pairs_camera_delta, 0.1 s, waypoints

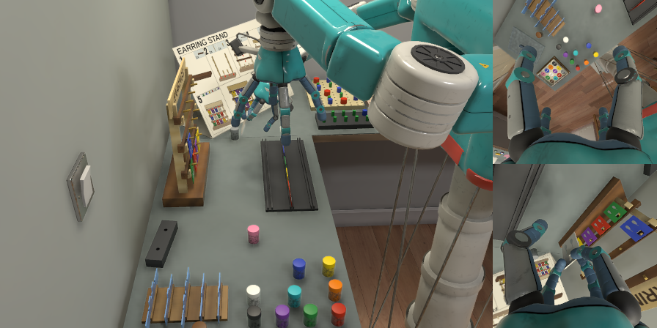R 7 -128 1373, -50 72 48, -86 -47 -19, 56, tips 0 -58 123, 1 0 118, 0 11 123, -30 0 123. L 55 -78 835, 3 84 54, -9 -53 84, 126, tips 0 73 123, 73 0 123, 0 -73 123, -73 0 123. Base. Camera 812, -3 -84 -54

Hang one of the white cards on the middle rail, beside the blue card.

R: position x=-80 y=+20 z=-46 rotation rx=+0.1 ry=-2.9 rz=+5.0 grip=-15 thumb thumb_x=+0 thumb_y=+0 thumb_z=+0 index index_x=+0 index_y=+0 index_z=+1 middle middle_x=+0 middle_y=-4 middle_z=-1 ring ring_x=+0 ring_y=+0 ring_z=+0 | L: position x=+0 y=+0 z=+0 rotation rx=+0.0 ry=+0.7 rz=+0.4 | base forward=+0 left=+0 turn_left=+0.0
